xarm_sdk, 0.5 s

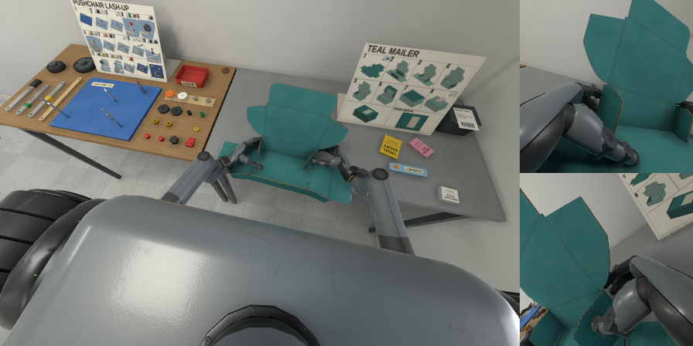R 501 -130 863, 7 97 -21, 100 -7 0, 48, tips 17 14 124, 26 79 125, 6 79 125, -15 79 121. L 471 89 817, 20 -88 -43, -94 -5 -33, 95, tips 35 3 124, 30 -117 117, 6 -100 125, -18 -105 121. Base. Head 12 66. Camera 105 13 1456, 41 9 -91, 21 -98 0
right.set_servo_cartesian([501.4, -129.7, 863.0, -179.6, -77.6, 85.6])
right.set_gripper_position(428)
right.move_thumb(16.7, 14.3, 123.6)
right.move_index(26.5, 79.1, 124.6)
right.move_middle(5.6, 79.1, 124.7)
right.move_ring(-15.4, 78.9, 121.0)
left.set_servo_cartesian([471.2, 89.5, 817.1, -142.2, -57.3, -119.9])
left.set_gripper_position(844)
left.move_thumb(34.5, 3.3, 124.2)
left.move_index(30.2, -116.6, 117.1)
left.move_middle(5.6, -100.5, 124.6)
left.move_ring(-17.9, -105.4, 120.6)
base.move(0.0, 0.0, 0.0)
head.move(12.1, 65.6)

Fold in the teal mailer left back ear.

right.set_servo_cartesian([503.9, -125.1, 861.4, -178.4, -77.5, 85.6])
right.set_gripper_position(429)
right.move_thumb(17.5, 14.0, 124.1)
right.move_index(26.8, 79.4, 124.7)
right.move_middle(5.6, 79.2, 124.7)
right.move_ring(-15.7, 78.2, 121.0)
left.set_servo_cartesian([471.2, 87.3, 805.8, -141.1, -55.3, -120.7])
left.set_gripper_position(845)
left.move_thumb(16.6, 5.9, 123.5)
left.move_index(30.2, -115.1, 117.6)
left.move_middle(5.6, -101.5, 124.6)
left.move_ring(-18.0, -104.0, 121.4)
base.move(-0.1, 0.0, 0.0)
